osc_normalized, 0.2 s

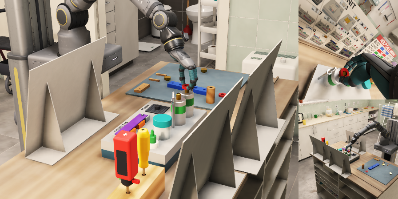R 624 -191 167, -1 1 -100, 85 -52 -1, 23, tips 14 21 105, 20 56 105, 6 56 105. Base. Camera 1119 -1451 689, -41 82 -39, 90 44 -1

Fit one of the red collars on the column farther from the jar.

[0.000, 0.001, -0.066, 0.000, 0.000, 0.000, 0.81, 0.000, 0.000, 0.000, 0.000, 0.000, 0.000, 0.000, 0.000, 0.000, 0.000, 0.000, 0.000]
